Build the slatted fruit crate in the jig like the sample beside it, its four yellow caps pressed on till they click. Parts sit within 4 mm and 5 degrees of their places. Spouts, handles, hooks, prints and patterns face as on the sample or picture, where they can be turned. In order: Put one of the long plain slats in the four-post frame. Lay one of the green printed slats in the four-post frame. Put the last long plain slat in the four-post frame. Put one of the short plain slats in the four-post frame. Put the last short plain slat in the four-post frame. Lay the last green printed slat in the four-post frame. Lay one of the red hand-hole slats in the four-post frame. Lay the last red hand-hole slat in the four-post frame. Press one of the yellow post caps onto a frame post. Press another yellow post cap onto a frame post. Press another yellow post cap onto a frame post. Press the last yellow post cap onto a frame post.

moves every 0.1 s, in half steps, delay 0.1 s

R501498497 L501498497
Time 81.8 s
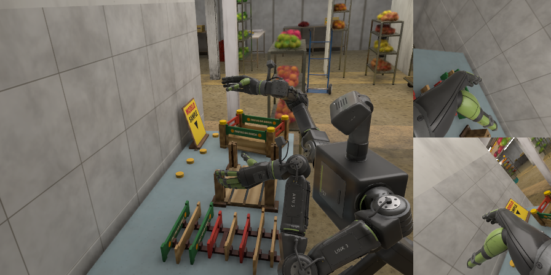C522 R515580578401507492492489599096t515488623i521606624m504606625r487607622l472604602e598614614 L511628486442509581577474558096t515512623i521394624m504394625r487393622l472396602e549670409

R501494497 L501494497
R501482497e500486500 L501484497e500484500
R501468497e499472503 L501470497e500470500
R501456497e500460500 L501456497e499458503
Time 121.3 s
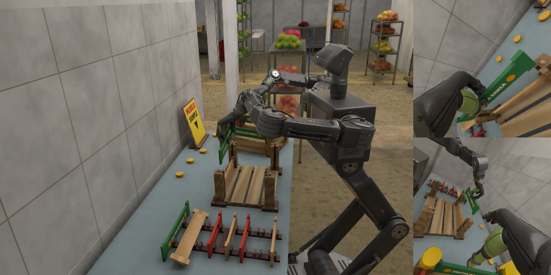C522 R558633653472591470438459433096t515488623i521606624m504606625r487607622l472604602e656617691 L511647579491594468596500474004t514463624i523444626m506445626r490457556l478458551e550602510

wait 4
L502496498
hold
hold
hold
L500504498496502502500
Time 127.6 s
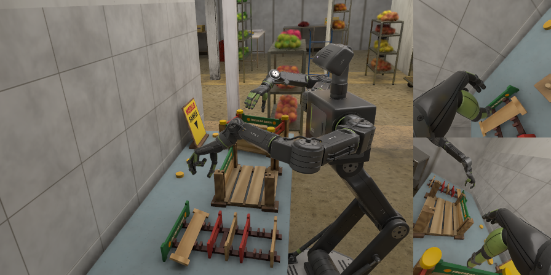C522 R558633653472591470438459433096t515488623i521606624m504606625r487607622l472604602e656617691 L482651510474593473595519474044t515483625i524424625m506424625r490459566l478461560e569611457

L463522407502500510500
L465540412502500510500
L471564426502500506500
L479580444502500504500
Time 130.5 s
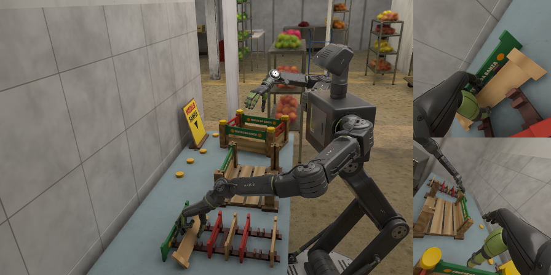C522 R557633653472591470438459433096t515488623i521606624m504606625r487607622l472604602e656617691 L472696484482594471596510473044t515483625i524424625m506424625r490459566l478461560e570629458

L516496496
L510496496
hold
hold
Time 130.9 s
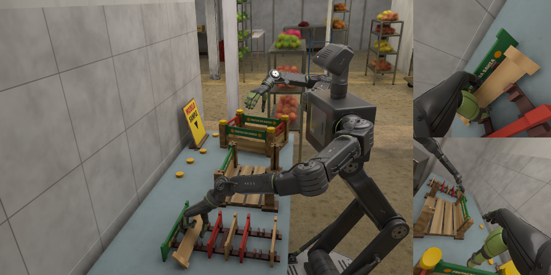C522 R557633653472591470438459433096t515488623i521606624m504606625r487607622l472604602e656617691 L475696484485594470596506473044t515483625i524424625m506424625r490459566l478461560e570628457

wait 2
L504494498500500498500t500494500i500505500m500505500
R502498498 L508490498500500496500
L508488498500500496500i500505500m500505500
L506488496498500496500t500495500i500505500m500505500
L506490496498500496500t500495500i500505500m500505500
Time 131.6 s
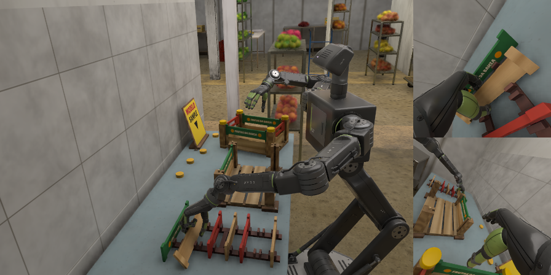C522 R557633653472591470438459433096t515488623i521606624m504606625r487607622l472604602e656617691 L476694483487594470596504473035t515478625i523428625m506428625r490459566l478461560e570627457

L506490498498500496500i500505500m500505500
L506492498498500494500t500495500i500505500m501505500
L506492500t500495500i500505500m501505500
L506494498t500495500i500505500m500506500
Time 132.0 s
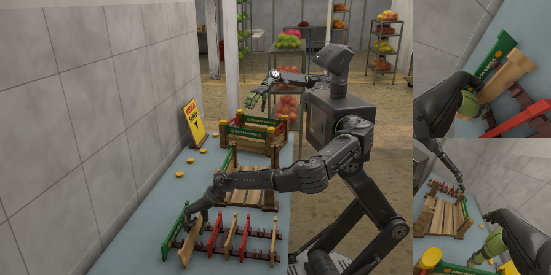C522 R557633653472591470438459433096t515488623i521606624m504606625r487607622l472604602e656617691 L477693483491594468596500473024t515473625i524434625m506434626r490459566l478461560e570625457

Lt500495500i500505500m500506500
Lt500495500i500505500m500506500
Lt500495500i500505500m500506500
Lt500495500i500505500m500506500
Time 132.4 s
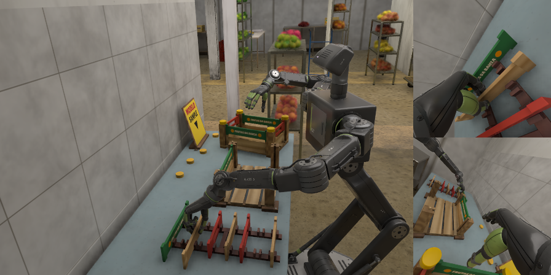C522 R557633653472591470438459433096t515488623i521606624m504606625r487607622l472604602e656617691 L477692483491594468596500473011t515466625i524441625m506441626r490459566l478461560e570625457

Li500505500m500501500
Lt500495498i500502499m500503498
Lt501489496i499504498m499505497r500500498l501499498
Lt501484494i498506497m499508496r500500497
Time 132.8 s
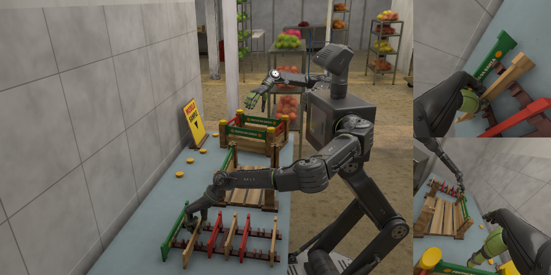C522 R557634653472591470438459433096t515488623i521606624m504606625r487607622l472604602e656617691 L477692483491594468596500473006t515465625i524444626m507444626r490459566l478461560e570625457

Lt501483494i498507497m499508496l501499497
L502484498i498508497m500509496r500500497
L504458498i499508497r500500497l501500498
L504430500l500500498
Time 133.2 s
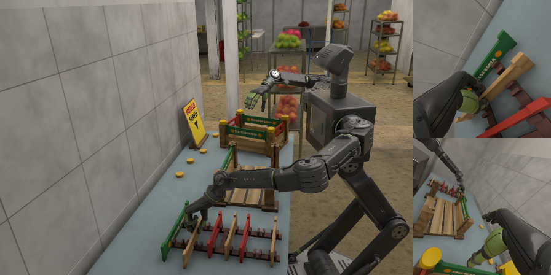C522 R557634653472591470438459433096t515488623i521606624m504606625r487607622l472604602e656617691 L477691483492594468596500473004t515463624i523444625m506444625r490459563l479460557e570624457

L502406500r500500497l500500498
L502392500500502498500e504452496
L504388498r500499497l500499498e504446498
L508390504500500500500
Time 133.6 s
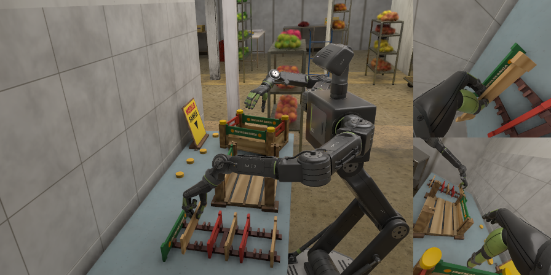C522 R557633653472591470438459433096t515488623i521606624m504606625r487607622l472604602e656617691 L477673483492594468596499473004t515463624i524444625m507444626r490459560l479460554e571617455

L516396512
L532406528t502484494r500499498l500499498
L553430547
L567456563e516470492
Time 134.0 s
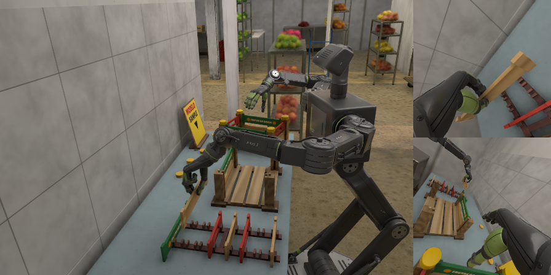C522 R557633653472591470438459433096t515488623i521606624m504606625r487607622l472604602e656617691 L482648487492594468596500473004t516463624i524444625m507444626r490458557l478459552e574606454

L575480571r500499499
L577496573
L577500573
L577502573
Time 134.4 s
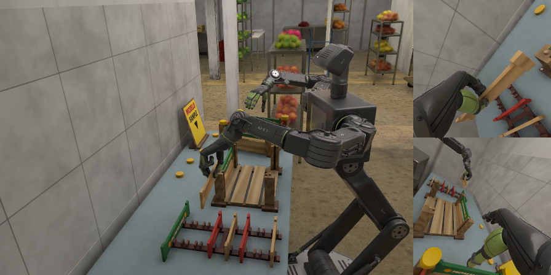C522 R558633653472591470438459433096t515488623i521606624m504606625r487607622l472604602e656617691 L496644501491594468596500473004t516463624i524444625m507444626r490457556l478458551e576603453

L577502573
L577500573e482478526
L579500575
L579500573500498498500
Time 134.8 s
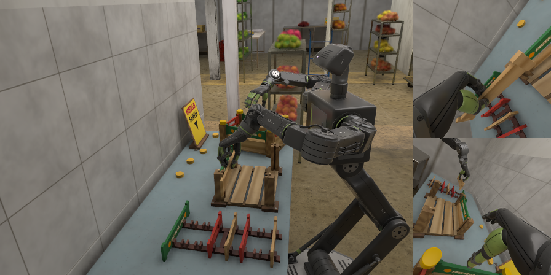C522 R558633653472591470438459433096t515488623i521606624m504606625r487607622l472604602e656617691 L513645518491595469596500473004t516463624i524444625m507444626r490457556l478458551e573600456

L577500573
L575500573
L577502571e465472566
L577502571e465468576
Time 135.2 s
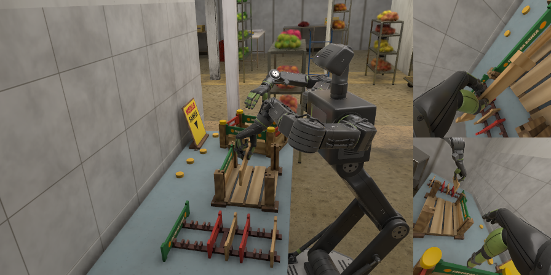C522 R558634653472591470438459433096t515488623i521606624m504606625r487607622l472604602e656617691 L530645535491595469596500474004t516463624i524444625m507444626r490457556l478458551e566595466

L577500571500500500500
L577500571e475458596
L573502569e489448600
L565500561e499448594
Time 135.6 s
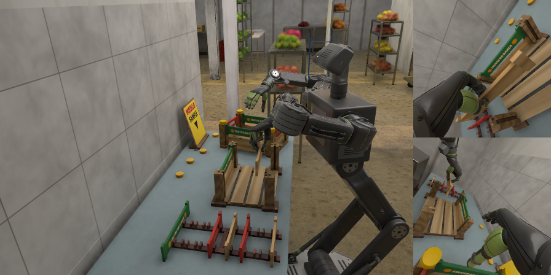C522 R558634653472591470438459433096t515488623i521606624m504606625r487607622l472604602e656617691 L547645552491595469596500474004t516463624i524444625m507444626r490457556l478458551e559587485

L557500551e509450582
L543500537e509466562
L528500520e503486540
L514500510
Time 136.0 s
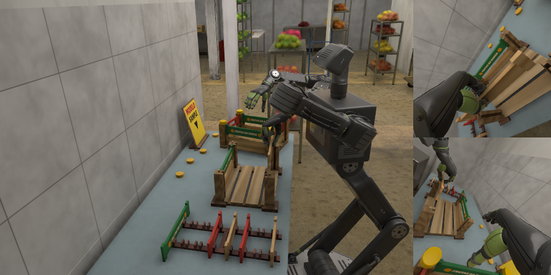C522 R558634653472591470438459433096t515488623i521606624m504606625r487607622l472604602e656617691 L560645564491595469596500474004t516463624i524444625m507444626r490457556l478458551e560577503

L506498504
L502498502
hold
hold
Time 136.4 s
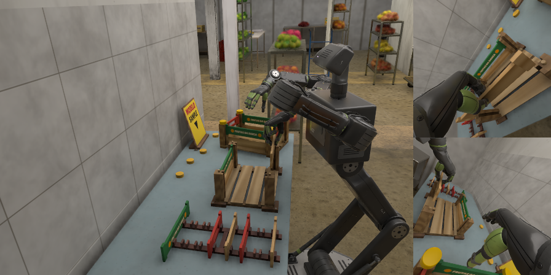C522 R558633653472591470438459433096t515488623i521606624m504606625r487607622l472604602e656617691 L562645566492595469596500474004t516463624i524444625m507444626r490457556l478458551e560576506

hold
hold
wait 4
L498508500494502500500
L498516502488504502500
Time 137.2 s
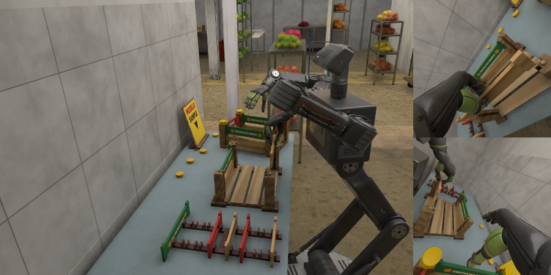C522 R558633653472591470438459433096t515488623i521606624m504606625r487607622l472604602e656617691 L562645566492595469596500474004t516463624i524444625m507444626r490457556l478458551e560576506

L498520502490502502500
L500520502494500502500
L502516500
L502512498
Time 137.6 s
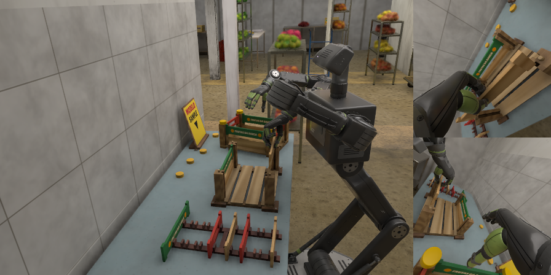C522 R558634653472591470438459433096t515488623i521606624m504606625r487607622l472604602e656617691 L561650566490592462596499472004t516463624i524444625m507444626r490457556l478458551e559577512

L498510498500498500500
L496508498t503484494m498509495
L500510498
L504512500500500500500
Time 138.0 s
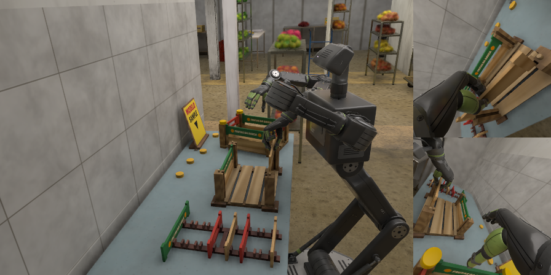C522 R558633653472591470438459433096t515488623i521606624m504606625r487607622l472604602e656617691 L561652566490592462596499473004t516463624i524444625m507444626r490457556l478458551e559579513

L504512502502500500500
L502508502504500498500
L498506500504502498500
L496504496504502500500
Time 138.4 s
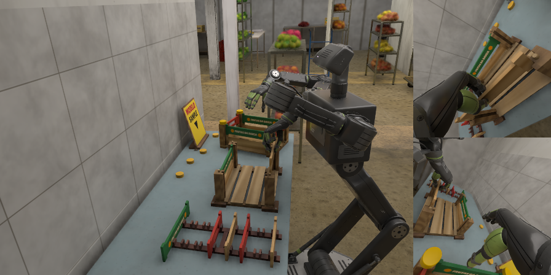C522 R558634653472591470438459433096t515488623i521606624m504606625r487607622l472604602e656617691 L562655567491592463596499473004t516463624i524444625m506445625r490457556l478458551e558580514

L498504496504500500500
L500504496504498498500
L500506494504498498500
L500506494504500500500
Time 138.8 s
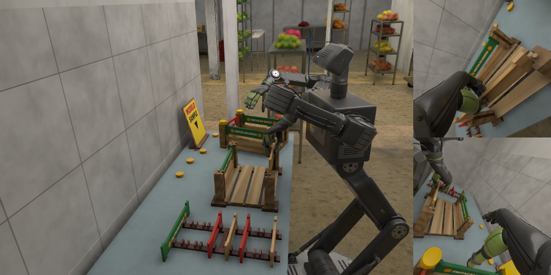C522 R558633653472591470438459433096t515488623i521606624m504606625r487607622l472604602e656617691 L561657567492594466596499473004t516463624i524444625m506445625r490457556l478458551e557582512

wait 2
Lt502484495m500508497
hold
L500498494
L500484494
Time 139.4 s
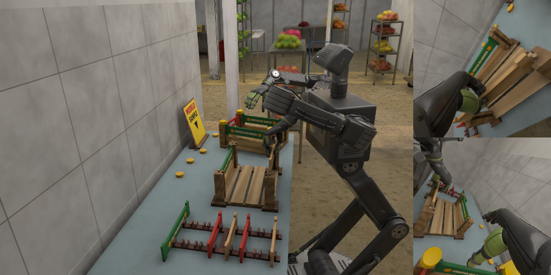C522 R558633653472591470438459433096t515488623i521606624m504606625r487607622l472604602e656617691 L562657567491594467596499472004t516463624i524444625m507444625r490457556l478458551e557582512

L500468494
L500464496
L500468498
L500478498
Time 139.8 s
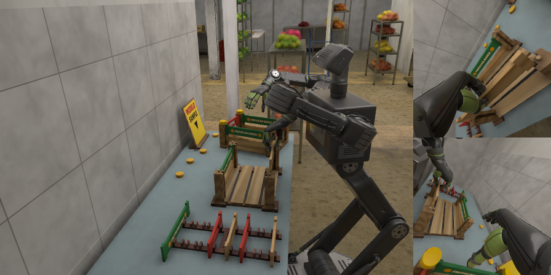C522 R558633653472591470438459433096t515488623i521606624m504606625r487607622l472604602e656617691 L561652566492594467596499473004t516463625i524444625m507444626r490457556l478458551e558580509

L500486498
hold
hold
hold
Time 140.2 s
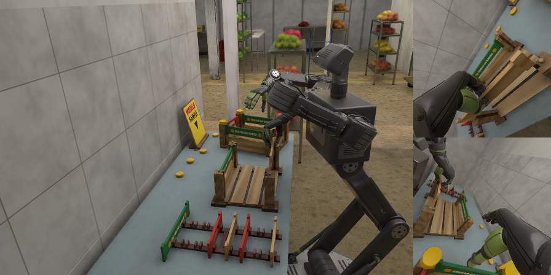C522 R558633653472591470438459433096t515488623i521606624m504606625r487607622l472604602e656617691 L561649566492594467596499473004t516463625i524444625m507444626r490457556l478458551e559578508

L502492498498502500500
L504486500494504500500
L504498500492504500500
L502512500494502500500
L500516500
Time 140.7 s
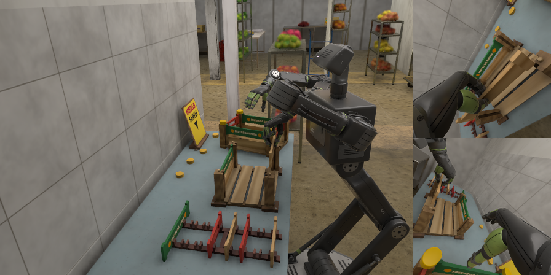C522 R558633653472591470438459433096t515488623i521606624m504606625r487607622l472604602e656617691 L562648566491593464596498470004t516463625i524444625m507444626r490457556l478458551e559577510

L500514498
L498510498500498500500
L496508500
L500510500
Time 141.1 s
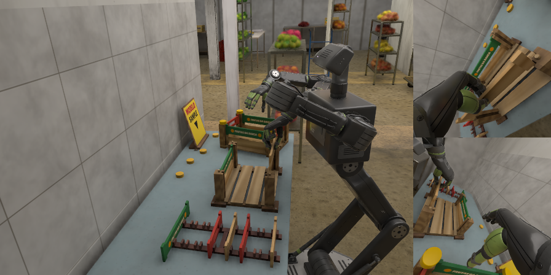C522 R558633653472591470438459433096t515488623i521606624m504606625r487607622l472604602e656617691 L562651567491592463596497471004t516463625i524444625m507444626r490457556l478458551e558579511

L504512498
L504512500
L502510502504500500500
L500506500
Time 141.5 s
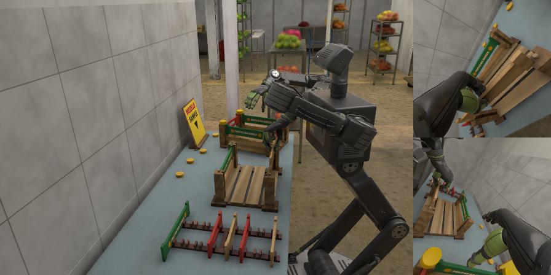C522 R558633653472591470438459433096t515488623i521606624m504606625r487607622l472604602e656617691 L562654567491592463596498471004t516463625i524444625m507444626r490457556l478458551e558580513

L498504498504502498500
L498504498504502498500
L500504496506500498500
L500504496
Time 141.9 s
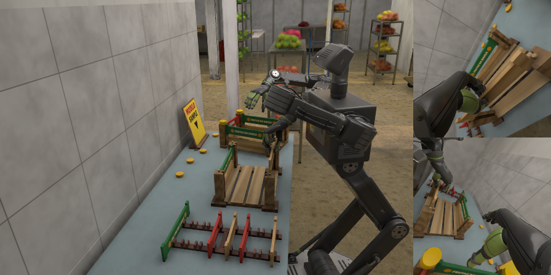C522 R558633653472591470438459433096t515488623i521606624m504606625r487607622l472604602e656617691 L561656567492593465596498470004t516463625i524444625m507444626r490457556l478458551e557582512

L500506496504500500500e502498496
hold
L502498496
hold
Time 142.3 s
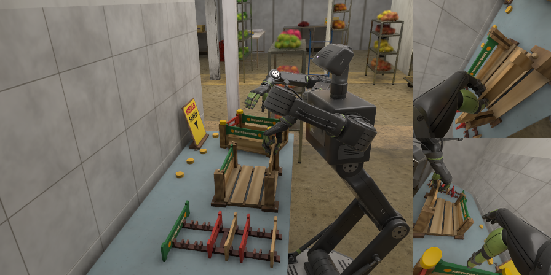C522 R558634653472591470438459433096t515488623i521606624m504606625r487607622l472604602e656617691 L561657567492594468596498471004t516463625i524444625m507444626r490457556l478458551e557582510

L500498498
L500500498
L500510496502500500500
L502524496
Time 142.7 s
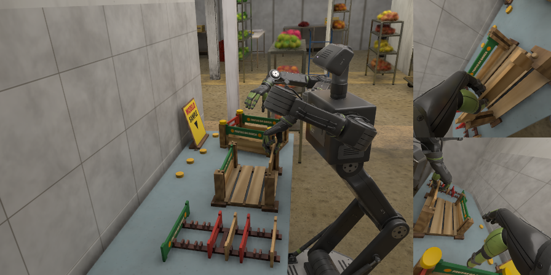C522 R558633653472591470438459433096t515488623i521606624m504606625r487607622l472604602e656617691 L561657567492595468596498471004t516463625i524444625m507444626r490457556l478458551e557582510

L500540496
L500554498
L500568498e474564522
L500574498e468594514
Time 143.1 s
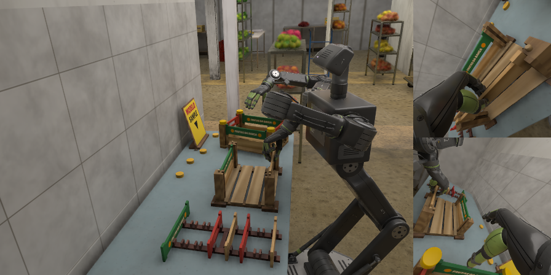C522 R558633653472591470438459433096t515488623i521606624m504606625r487607622l472604602e656617691 L562668566492595469596498471004t516463625i524444625m507444626r490457556l478458551e555587512

L498570498e474604508
L498562498t501484494e480600498
L500546498502500502500e488584494
L500532498e494560494
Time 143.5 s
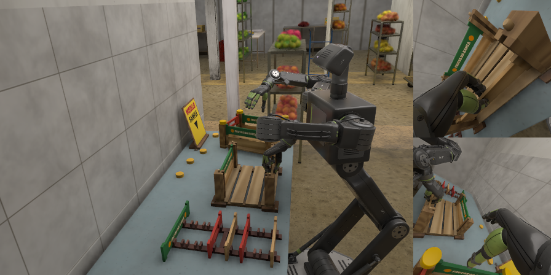C522 R558633653472591470438459433096t515488623i521606624m504606625r487607622l472604602e656617691 L562683566492595469596498471004t516463625i524444625m507445626r490457556l478458551e549608514

L500516498e498530498
L500504498
hold
hold
